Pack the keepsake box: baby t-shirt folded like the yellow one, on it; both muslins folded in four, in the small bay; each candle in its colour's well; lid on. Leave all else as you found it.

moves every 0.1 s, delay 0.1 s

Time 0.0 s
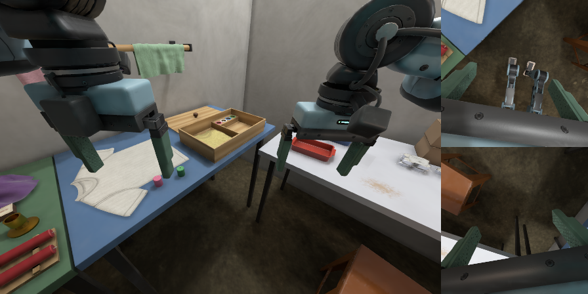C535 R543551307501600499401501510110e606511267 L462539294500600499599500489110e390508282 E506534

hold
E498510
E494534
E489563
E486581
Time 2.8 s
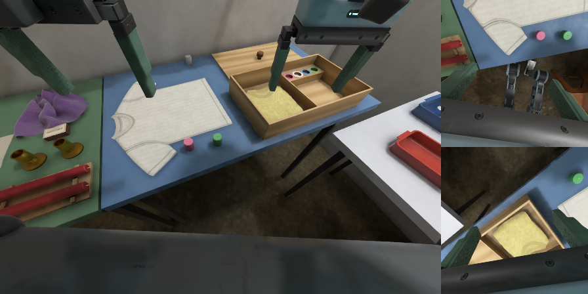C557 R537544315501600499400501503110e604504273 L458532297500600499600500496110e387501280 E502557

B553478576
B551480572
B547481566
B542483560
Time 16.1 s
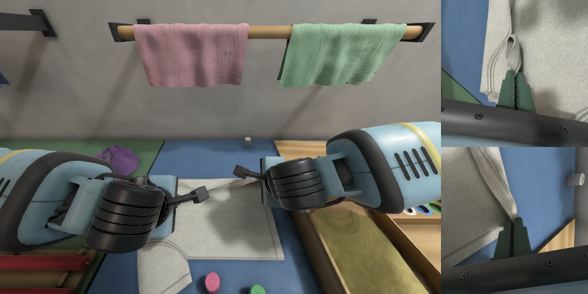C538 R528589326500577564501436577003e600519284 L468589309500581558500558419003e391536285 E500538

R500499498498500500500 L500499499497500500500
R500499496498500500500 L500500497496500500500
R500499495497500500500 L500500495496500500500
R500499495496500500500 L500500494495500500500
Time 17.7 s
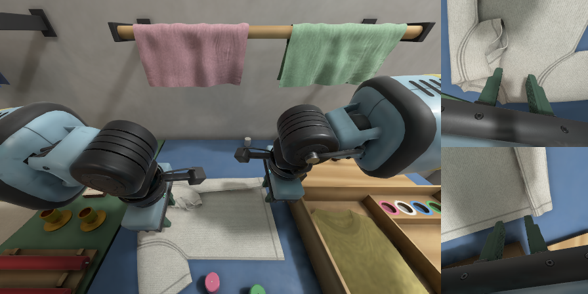C538 R528581309501599517500483599030e602512280 L467581295500599514500514401036e389531283 E500538

R500494492493500500500 L499494496495500500500
hold
L500500500
hold
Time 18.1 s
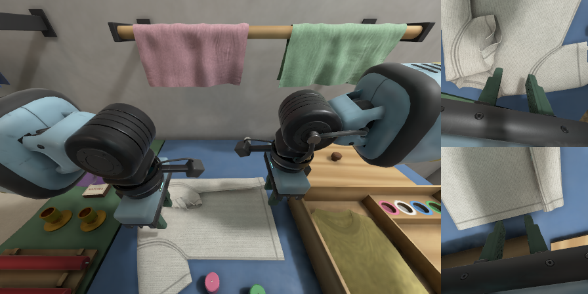C538 R528579306500600508500492600030e602512280 L467579293500600508500508400036e389530283 E500538

hold
R500500500
R500501500 L500501500
Re500498500 Le500496499
R500501500e500496500 Le500494499
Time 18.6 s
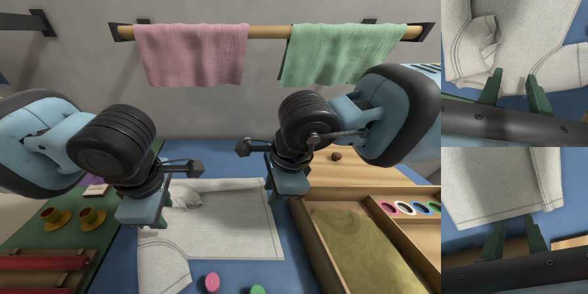C538 R528579306500600509500491600030e601513280 L467579293500600508500508400036e389530283 E500538

Re499494500 L500500500e500494498
Re499493501 Le500494499
Re499491501 L500501500e500492498
R500501501e499490501 Le500491498
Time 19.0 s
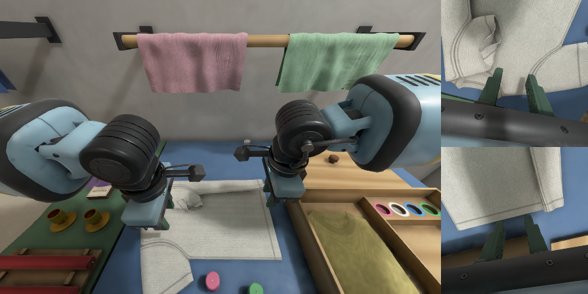C538 R528584307500600509500491600030e601515282 L467584295500600509500509400036e389533284 E500538

Re498490501 Le500492498
Re498491501 Le500492498
Re499492501 Le500492498
Re499491501 Le500491498
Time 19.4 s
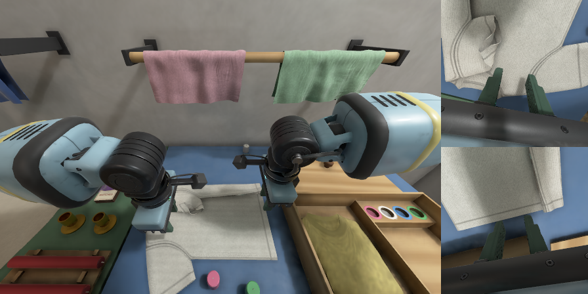C538 R528592309500600509500491600030e600518284 L467592297500600508500508400036e389536285 E500538

Re498489501 L500500500e501490498
R500500500e498489501 Le501490498
Re497489501 L500500500e501489498
R500500500e498491501 Le501491498
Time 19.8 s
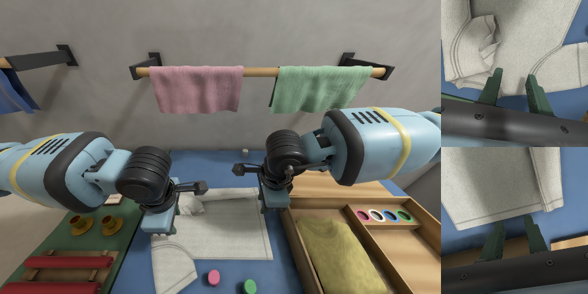C538 R528600311500600509500491600030e599523287 L467600299500600509500509400036e389541287 E500538

R500499500e500494500 L499499500
Re500498500
hold
hold
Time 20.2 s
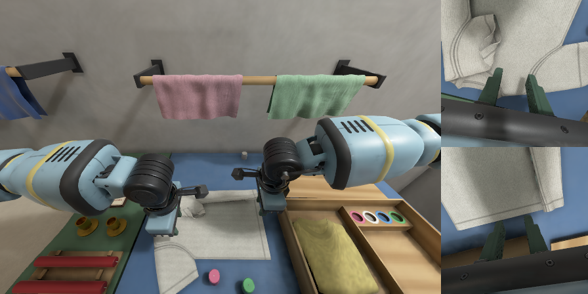C538 R528605313500600508500492600030e598525289 L467605300500600508500508400036e390543287 E500538

hold
R500501491499500500500 L501501490499500500500
R500503481 L502503478
R500505474498500500500 L503504471498500500500
R500506473497500500500e501499499 L503505469497500500500
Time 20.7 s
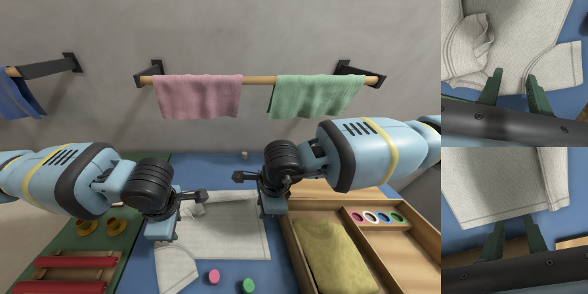C538 R528606307500600507500493600030e600525288 L467605294500600507500507400036e390544287 E500538

R500507473497500500500 L502508469496500500500
R499508474497500501500 L501509469497500500500
R499510476496500501500 L501510470497500500500e505506502
R500512479 L501511472497500500500e505505503
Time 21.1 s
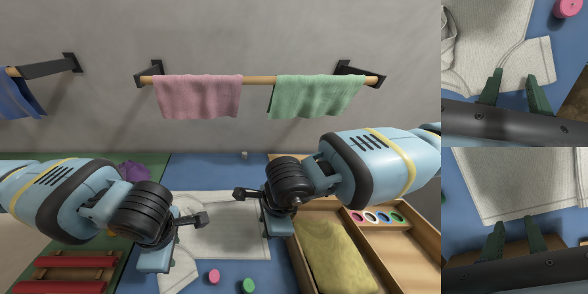C538 R528609296499600503500497600030e600526288 L468609281500600503500503400036e391547288 E500538

R500513483498500500500 L501513476498500500500
R500514487 L500514480
R500512493 L500512488
R500512497 L500512495
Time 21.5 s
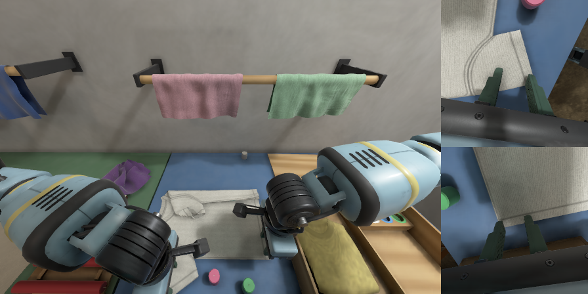C538 R528614289499600500500500600030e600529289 L468614271500600501500501400036e393550289 E500538

R500510500 L500510499
R500508500 L500508500
R500504500 L500504501
hold
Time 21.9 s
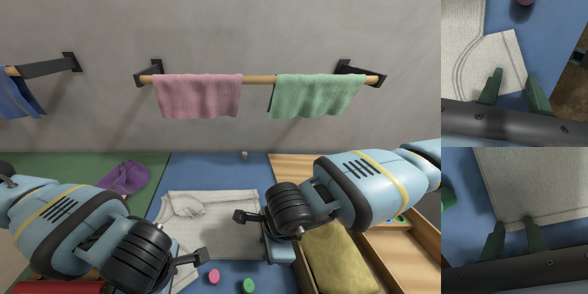C538 R528618289499600500500500600030e599531290 L468617270500600500500500400036e393552289 E500538

hold
R500501502500499500496e497498501 L500502502500500500495
R500501503500499500492e497498501 L500502504500500500490
R500501503500500500500e498499500 L499502505
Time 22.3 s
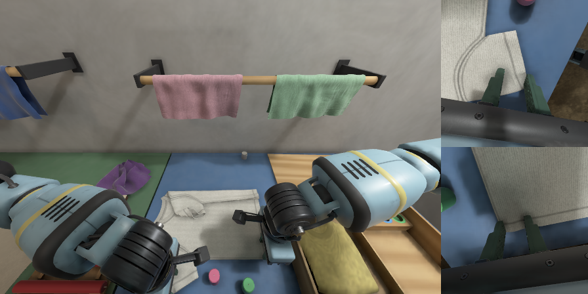C538 R528618290500600500500500600022e599531290 L468618271500600500500500400027e393553289 E500538

R500501502500500500497 L499501504500499500496
R500501503500500500500 L500501504
R500501504500500500496 L500502504501500501495
L500501504
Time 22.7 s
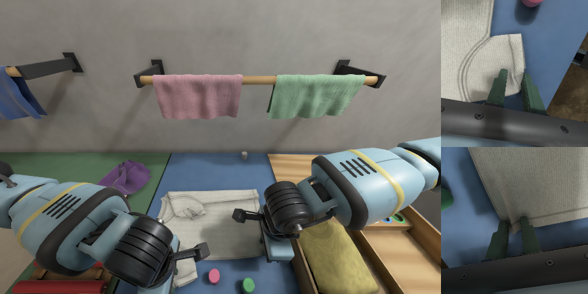C538 R528618290500600500500500600015e599531290 L468618272500600500500500400018e393552289 E500538

R500501503500500500497 L499501504500500500495
R500501503 L499502504
R500501503500500500497 L499501504500500500497
R500501503 L500501504
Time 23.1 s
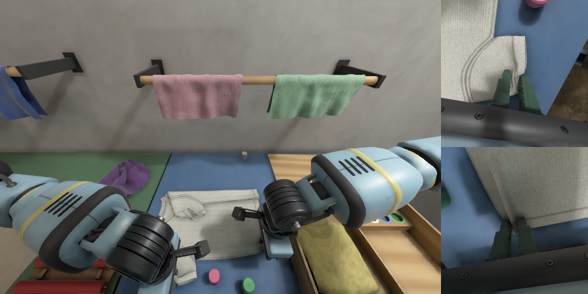C538 R528618291500600500500500600009e599531290 L468618273500600500500500400010e392552288 E500538

R500501503500500500497 L500502504500500500497
R500501503 L500501504
R500501503 L499501505500500500495
R500501503
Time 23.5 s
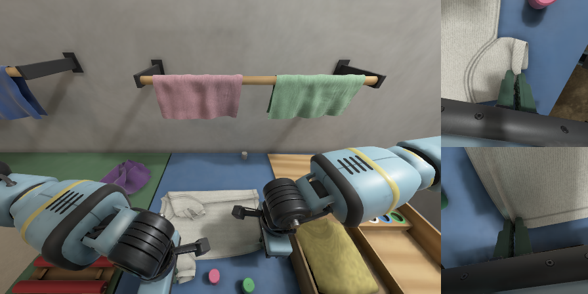C538 R528618292500600501500499600005e598531290 L468618274500600500500500400004e392552288 E500538

R500501503 L500501504
hold
hold
hold
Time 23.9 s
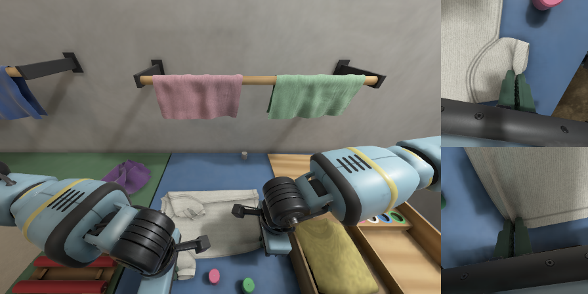C538 R528618293500600500500500600005e598531290 L468618275500600500500500400003e392552288 E500538

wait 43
R501500501498500500500 L499500501499500500500
R500499501496500500500 L500498502497500500500
R500498501495500500500 L500497503495500500500
R500497501494500500500 L500496504494500500500
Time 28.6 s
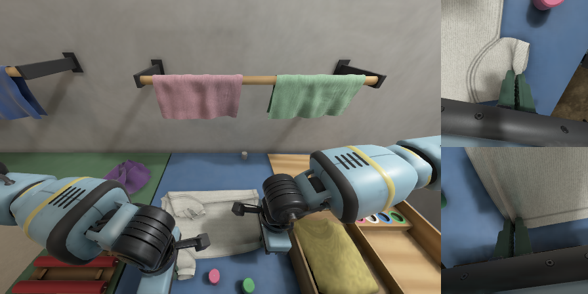C538 R528617293500600496500504600005e599531290 L468617276500600496500496400003e392551288 E500538

R500496501494500500500 L499494505494500500500
R500496501493500500500 L500492506493500500500
R500497502493500500500 L500490507492500500500
R500497502493500500500 L500489509492500500500
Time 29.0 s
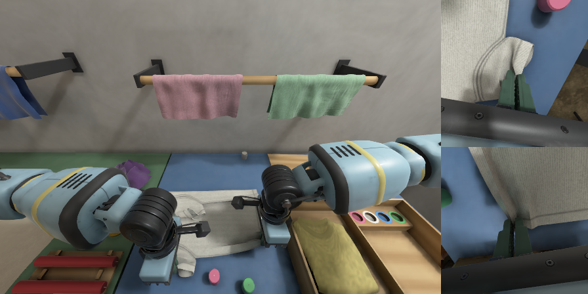C538 R528616293500599487500513599005e599532290 L468614278500599487500487401003e391550288 E500538

R500496502492500500500 L500488513491500500500
R500496504491500501500 L500486516490500501500
R500496505491500501500e496500502 L500486519490500501500
R500495505491500500500e494500503 L500487522490500500500
